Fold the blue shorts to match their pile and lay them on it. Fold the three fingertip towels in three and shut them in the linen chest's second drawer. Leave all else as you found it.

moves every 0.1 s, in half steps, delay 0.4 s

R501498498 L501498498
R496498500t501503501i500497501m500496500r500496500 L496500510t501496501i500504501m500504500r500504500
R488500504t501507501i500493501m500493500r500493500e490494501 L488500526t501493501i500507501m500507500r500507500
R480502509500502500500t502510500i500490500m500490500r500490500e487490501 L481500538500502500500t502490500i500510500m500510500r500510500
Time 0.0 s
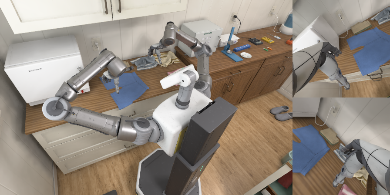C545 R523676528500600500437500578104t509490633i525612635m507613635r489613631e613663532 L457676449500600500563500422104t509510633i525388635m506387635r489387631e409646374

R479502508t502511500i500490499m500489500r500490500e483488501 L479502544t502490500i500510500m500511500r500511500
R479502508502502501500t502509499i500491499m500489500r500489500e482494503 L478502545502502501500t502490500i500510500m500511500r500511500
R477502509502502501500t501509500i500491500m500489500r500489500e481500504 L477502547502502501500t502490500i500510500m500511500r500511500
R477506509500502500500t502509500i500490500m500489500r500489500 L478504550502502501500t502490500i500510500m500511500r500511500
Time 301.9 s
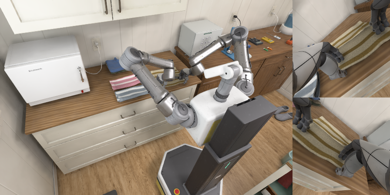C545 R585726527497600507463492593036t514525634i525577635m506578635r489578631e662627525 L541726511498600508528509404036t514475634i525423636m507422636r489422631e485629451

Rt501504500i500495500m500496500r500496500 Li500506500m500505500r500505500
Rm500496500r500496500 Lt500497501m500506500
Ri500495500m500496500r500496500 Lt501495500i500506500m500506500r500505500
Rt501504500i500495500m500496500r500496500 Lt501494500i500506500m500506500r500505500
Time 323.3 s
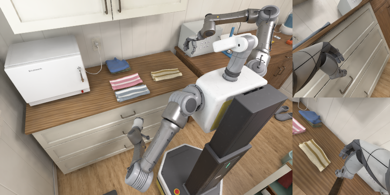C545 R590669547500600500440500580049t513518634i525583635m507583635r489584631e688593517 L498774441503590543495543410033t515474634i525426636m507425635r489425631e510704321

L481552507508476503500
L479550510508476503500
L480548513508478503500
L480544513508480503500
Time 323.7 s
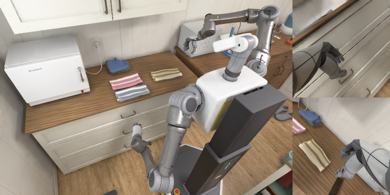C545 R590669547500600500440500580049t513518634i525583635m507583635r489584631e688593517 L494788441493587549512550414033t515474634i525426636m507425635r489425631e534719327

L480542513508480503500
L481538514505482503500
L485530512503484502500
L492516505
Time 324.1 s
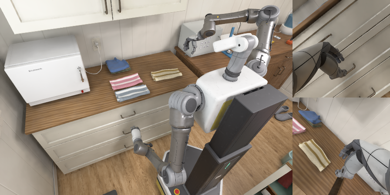C545 R590669547500600500440500580049t513518634i525583635m507583635r489584631e688593517 L489799443484583553525555420033t515474634i525426636m507425635r489425631e549729340

hold
L500498500
L500498500
hold
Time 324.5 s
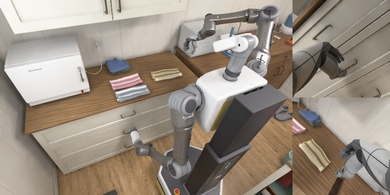C545 R590669547500600500440500580049t513518634i525583635m507583635r489584631e688593517 L485806446476581554534559427033t515474634i525426636m507425635r489425631e555734351

hold
L498498499
hold
hold
L496504510t500499500i500501500m500501500
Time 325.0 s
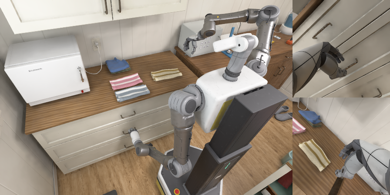C545 R590669547500600500440500580049t513518634i525583635m507583635r489584631e688593517 L485807446476581553534559426033t515474634i525426636m507425635r489425631e555734351

L493510519t501496500i500504500m500504500r500504500
L492514521i500502500m500501500r500505500
L492514521t501492498i500504499m500502499r500504500
L489516524t500499500i500502500m500502500r500501500
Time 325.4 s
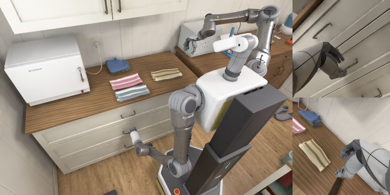C545 R590669547500600500440500580049t513518634i525583635m507583635r489584631e688593517 L484807447476581553534559426032t515474634i525426635m507425635r489425631e555734352

L489520524t500499500i500502500m500501500
L490520522t500496499i500503499m500502500
L490522522t500500501i501500500m500501500
L492524521t500498500i500502500
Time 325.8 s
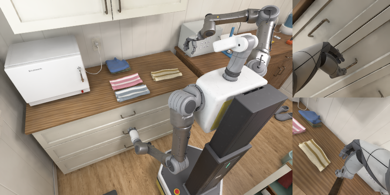C545 R590669547500600500440500580049t513518634i525583635m507583635r489584631e688593517 L483810451476581553534559426023t516468633i525429635m507428635r489429631e553736356

L492522521t499503501i500498501
L492522516
L493524515
L494522513
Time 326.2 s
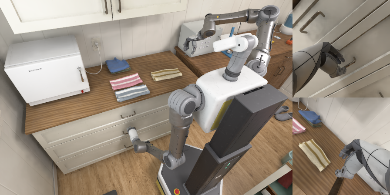C545 R590669547500600500440500580049t513518634i525583635m507583635r489584631e688593517 L480815457476581554534559427020t516467634i525431635m507430635r489429631e550738363

L495518508
L497510505
hold
hold
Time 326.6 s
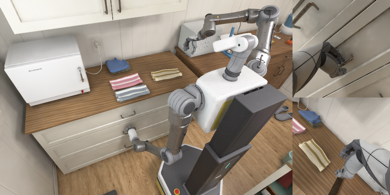C545 R590669547500600500440500580049t513518634i525583635m507583635r489584631e688593517 L479821461476581554534559427023t515469634i525430636m507430635r489429631e546740372

Lt500498500i500502500m500501501r500501500
L499500502t501495500i500505500m500504501r500505500
L498500503i500506500m500504500
L496500502t501495500i500506500m500506500r500505500
L497500501t501496500i500506500m500505500r500505500
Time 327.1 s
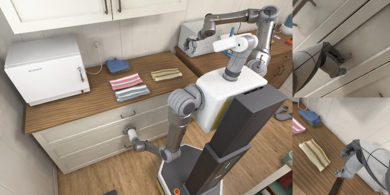C545 R590669547500600500440500580049t513518634i525583635m507583635r489584631e688593517 L478823462476581553534559426022t515469634i525430636m507431635r489429631e545740374

L499500502t501496500i500506500m500505500r500505500
Lt501496500i500506500m500506500r500505500
Lt501496500i500506500m500506500r500505500
Lt501496500r500505500
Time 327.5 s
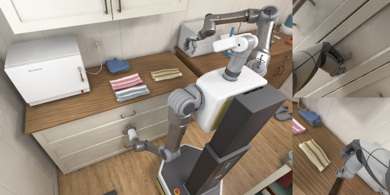C545 R590669547500600500440500580049t513518634i525583635m507583635r489584631e688593517 L478823462476581553534559426012t516464634i525436636m507435635r489434631e544740375

Lt501496500i500502499r500505500
Li499504499
Lt501492497i498509497m500503499r500505500
Lt502480491i496516494m499507497r500505500
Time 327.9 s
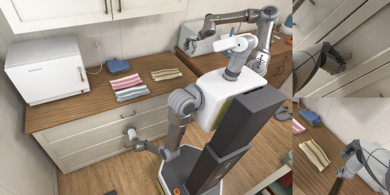C545 R590669547500600500440500580049t513518634i525583635m507583635r489584631e688593517 L478823463476581553534559426000t517458634i525442637m507443636r489441631e544740375

Lt504469483i494524489m499510494r500505497
Lt503470484r500506497
Lt503471485i495524489m500507496r500506497
Lt503471485r500504498
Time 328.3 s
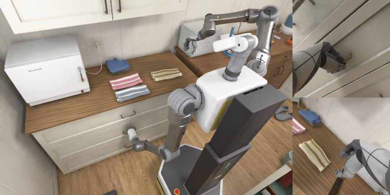C545 R590669547500600500440500580049t513518634i525583635m507583635r489584631e688593517 L478823463476581553534559426000t518455634i525442637m507445636r489445632e544740375

L504498490t503471485
L506498487t503471485
L508498479t503471485
L512498474t503471485
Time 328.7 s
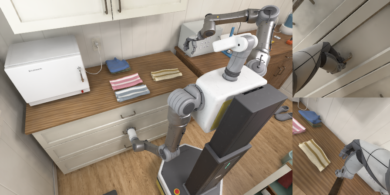C545 R590669547500600500440500580049t513518634i525583635m507583635r489584631e688593517 L477823463476581553534558426000t518453633i526444636m506449633r488448631e544740375

L515498469t503471485
L516498467t503471486
L515498465t502471486
L518498461t502471486
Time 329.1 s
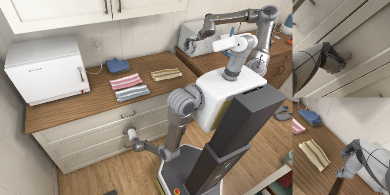C545 R590669548500600500440500580049t513518634i525583635m507583635r489584631e689593517 L478823462476581553534559426000t518453633i525444636m507449633r488447631e544740375

L518498461t502471485
L515498465t502471485
L511498476t502471485
Lt502471485
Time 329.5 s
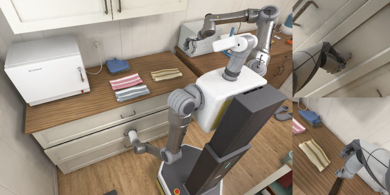C545 R590669547500600500440500580049t513518634i525583635m507583635r489584631e689593517 L480823457476581553534558426000t518453633i525444636m507449633r488447631e547740371

Lt502471485
Lt502472485
L505498489t502472485
L511498479t502472485
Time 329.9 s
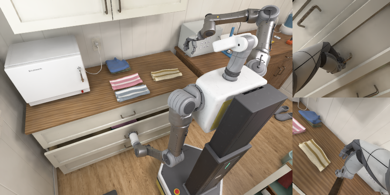C545 R590669547500600500440500580049t513518634i525583635m507583635r489584631e689593517 L482823452476581553534558426000t518453633i525444636m507449633r488447631e549739367

L517498466t502472486
L520498458t502472486
L521498456t502472486
L523498453t501472486
L524498451t501472486
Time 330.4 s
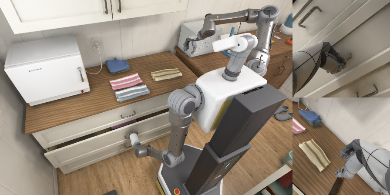C545 R590669547500600500440500580049t513518634i525583635m507583635r489584631e689593517 L483823451476581553534558426000t518453633i525443636m507449633r488447631e549739366

L525498450t501472486
L525498450t501472486
L526498448t501472486
L527498446t501472486
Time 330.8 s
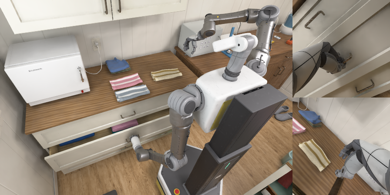C545 R590669547500600500440500580049t513518634i525583635m507583635r489584631e689593517 L486823443476581553534558426000t518453633i525444636m507449633r488447631e552738361

L528498444t501472486i494525488
L528498444t501472486
L528498444t501472486
L528498444t501472486
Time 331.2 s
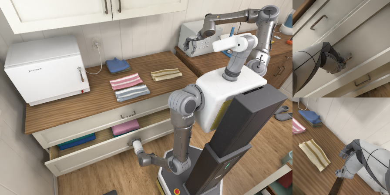C545 R590669547500600500440500580049t513518634i525583635m507583635r489584631e688593517 L491823434476581553534558426000t518453633i525444636m507449633r488447631e556736355

L529498443t501473486
L529498443t501473486r501505498
L530498446t500473486
L529498447t500473486
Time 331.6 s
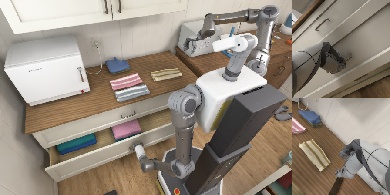C545 R590669547500600500440500580049t513518634i525583635m507583635r489584631e688593517 L495823424476581553534558426000t518453633i525444636m507449633r488447631e559733349

L529498447t500473486
L529498447t500473487
L528498449t500473487
L527498453t500473487
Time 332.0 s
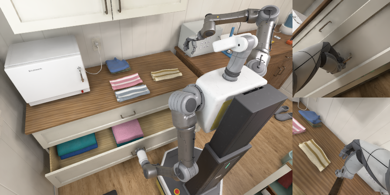C545 R590669547500600500440500580049t513518634i525583635m507583635r489584631e688593517 L499823414476581553534559427000t518453633i525444636m507449633r489447631e562730344

L526498455t500473487
L525498457t500473487e518490490
L524498458t500473487
L523498465t500473487i494524489
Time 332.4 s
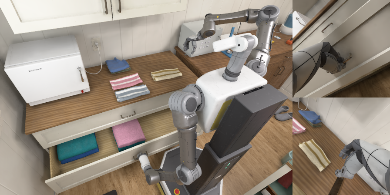C545 R590669547500600500440500580049t513518634i525583635m507583635r489584631e688593517 L504823405476581553534559427000t518454633i525444636m507449633r489447631e565728340

L519498474t500473487
Lt500473487
L510500492t500472486
Lt500472487
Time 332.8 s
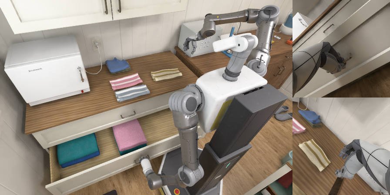C545 R590669547500600500440500580049t513518634i525583635m507583635r489584631e688593517 L507823397476581553534559426000t518454633i525444636m507450633r489447631e567726337

Lt500479491i495518492m499504498r500503498
Lt500493497i498506498m500501499r500501499
Lt500501500i499499500m500499500r500499500
Li499499500
Lt500501500i499500500m500499500r500500499
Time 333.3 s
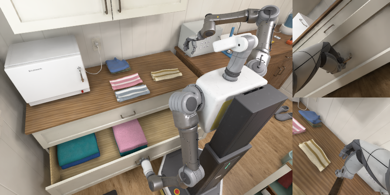C545 R590669547500600500440500580049t513518634i525583635m507583635r489584631e688593517 L508823396476581553534559427000t518454633i526444636m507450633r489448631e567725336

Lt500502500r500500499
Lt499504500i499499499m500498499r500499499
Lt499508501i499495498m500492501r500491500
L502498497t498512501i500489497m500492501
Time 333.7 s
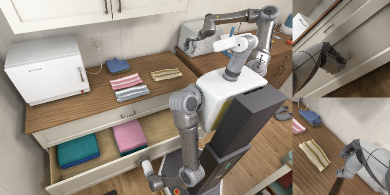C545 R590669547500600500440500580049t513518634i525583635m507583635r489584631e688593517 L508823395476581553534558426000t518455633i526441637m507448634r489445632e568725336

Lt498513501i499486498m500484501r500486499
Lt498510501i499492500m500487501
Lt499505500i499498501r500493500
Lt500501500i500501501r500498501
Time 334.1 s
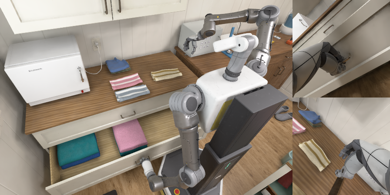C545 R590669547500600500440500580049t513518634i525583635m507583635r489584631e688593517 L509823395476581553534558426008t517462634i525435635m507441634r489437631e568725336

Lm500495501
Lm500495501
Lm500494502
Lm500493502
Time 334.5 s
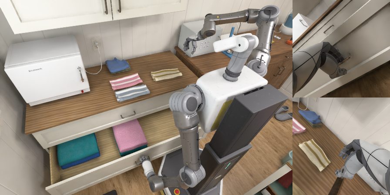C545 R590669547500600500440500580049t513518634i525583635m507583635r489584631e688593518 L509823395476581553534558426025t515471634i525428635m507432634r489427631e568725336

hold
L499498502m500493502
L500496500m500492502
L500494500
L501492498
L500488496m500493501
L503474488
L506460480m500496501
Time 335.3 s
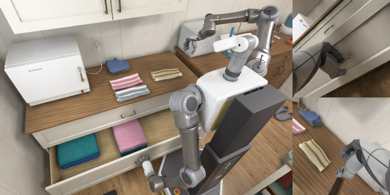C545 R590669547500600500440500580049t513518634i525583635m507583635r489584631e688593518 L509823394476581553534558426026t515471634i525428636m506429635r489427632e569725336

L504464479500504500500m500502500
L498476480498508499500m500505499
L490486482496514500500m500505499
L486494484494518498500
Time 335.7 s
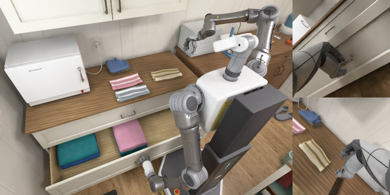C545 R590669547500600500440500580049t513518634i525583635m507583635r489584631e688593518 L510818392476581553534558426029t515471634i525428636m506423636r489427632e570723333

L483496482492520497500
L481496478489520498500
L478496479489522498500
L475496479490522496500
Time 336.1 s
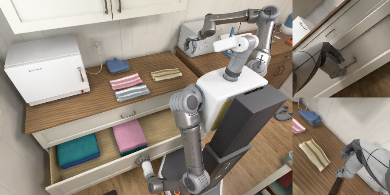C545 R590669547500600500440500580049t513518634i525583635m507583635r489584631e688593518 L509814388480583552528556422027t515471634i525428636m506427636r489427632e569718326

L475496479490522496500
L472496477489524498500
L472494477489524498500
L469490478488524500500
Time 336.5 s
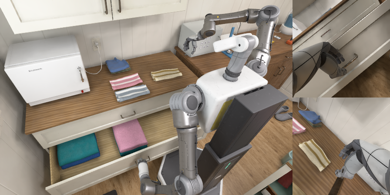C545 R590669547500600500440500580049t513518634i525583635m507583635r489584631e688593518 L505813384490587548516549415026t515471634i525428636m506428635r489427632e558714320

L467486477487524501500
L463482476487524501500
L459476479487524501500
L458470480486526503500
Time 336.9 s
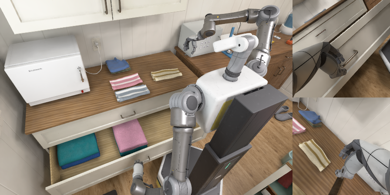C545 R590669547500600500440500580049t513518634i525583635m507583635r489584631e688593518 L498812378500591541499541409026t515471634i525428636m506428635r489427632e540709314

L461466482486526503500
L464462486487524501500
L471458493487522501500
L476448501488522504500
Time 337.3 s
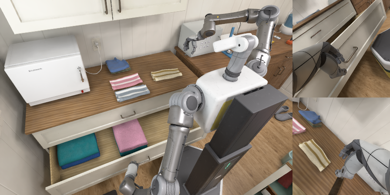C545 R590669547500600500440500580049t513518634i525583635m507583635r489584631e688593518 L490808373505595530481531407026t515471634i525428636m506428635r489427632e525701311

L477432509488522504500
L477422514491520504500
L474420519491520504500
L474424526491520504500e445432505
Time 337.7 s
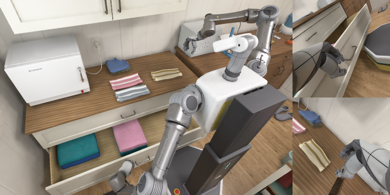C545 R590669547500600500440500580049t513518634i525583635m507583635r489584631e688593517 L483800371507598521466522409026t515471634i525428636m506428635r489427632e514693310

R503498499 L476438534493516503500e451450514
L476452542496514502500
L474462552499512502500
L475468562499510502500
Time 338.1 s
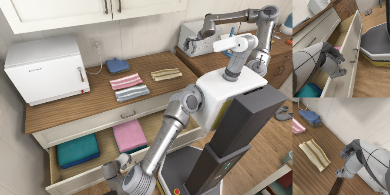C545 R590669547500600500440500580049t513518634i525583635m507583635r489584631e688593517 L477782375506599510449512415026t515471634i525428636m506428635r489427632e498674309

L478470569499510502500
L479470570499512502500
L483470567499510502500
L489470562499510502500
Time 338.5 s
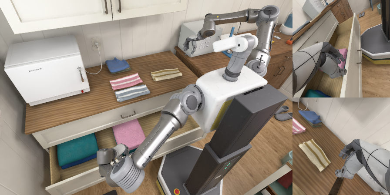C545 R590669547500600500440500580049t513518634i525583635m507583635r489584631e688593517 L472774385505600507442509419026t515471634i525428636m506428635r489427632e490668313

L492466557500508500500
L496464552501506498500
L500464548503504499500
L503464547503504499500
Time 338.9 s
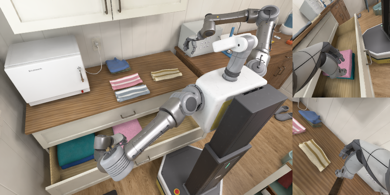C545 R590669547500600500440500580049t513518634i525583635m507583635r489584631e688593517 L467768400505600505436507424026t515471634i525428636m506428635r489427632e479666323

L507462545501504498500
L509462541501504498500
L510466540503504499500
L511470535502504501500
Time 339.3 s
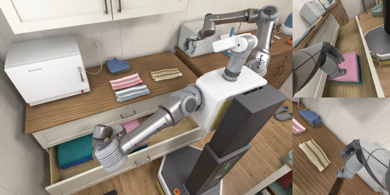C545 R590669547500600500440500580049t513518634i525583635m507583635r489584631e688593517 L466760411505600506432508427026t515471634i525428636m506428635r489427632e473663330

L509480520
hold
L501496498501500498500
L501498498
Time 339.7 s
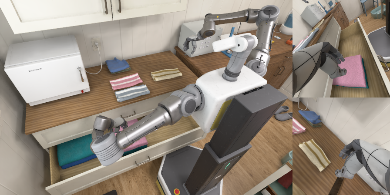C545 R590669547500600500440500580049t513518634i525583635m507583635r489584631e688593517 L468753421506600506430509429026t515471634i525428636m506428635r489427632e469660335

hold
hold
hold
L503496499
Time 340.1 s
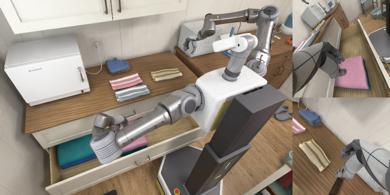C545 R590669547500600500440500580049t513518634i525583635m507583635r489584631e689593517 L468751422507600506430509430026t515471634i525428636m506428635r489427632e468659336

hold
L503498499
hold
hold
hold
